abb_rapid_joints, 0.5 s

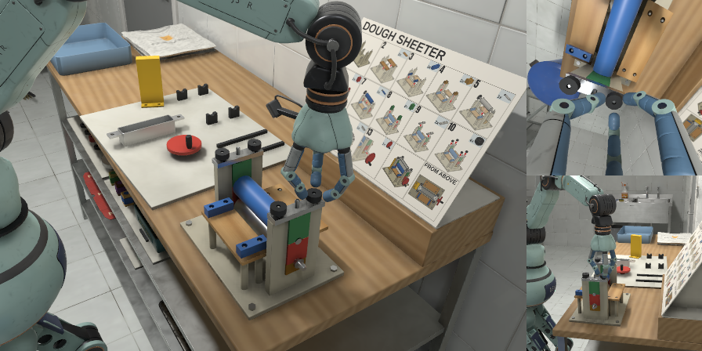R joints 40 31 73 5 71 -33, 437 -367 212, -1 1 -100, 99 -15 -1, 30, tips 0 -23 146, 20 12 146, -20 11 146. Torso joints 280. Base. Camera 16 -847 660, 46 69 -56, 84 -54 2
MoveAbsJ [40.3,30.9,72.8,5.1,71.3,-33.2], vmax, fine, tool0;
g_MoveTo 30.0;
Set_thumb [0.0,-23.1,146.5];
Set_index [19.9,11.7,146.4];
Set_middle [-19.8,11.2,146.5];
Set_torso [280.0];
Set_base [0.0,0.0,0.0];

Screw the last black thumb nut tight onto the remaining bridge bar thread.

MoveAbsJ [40.3,31.0,74.0,5.3,69.8,-87.8], vmax, fine, tool0;
g_MoveTo 21.5;
Set_thumb [0.0,-18.1,146.5];
Set_index [15.9,9.7,146.4];
Set_middle [-15.8,9.2,146.5];
Set_base [0.0,0.2,0.0];
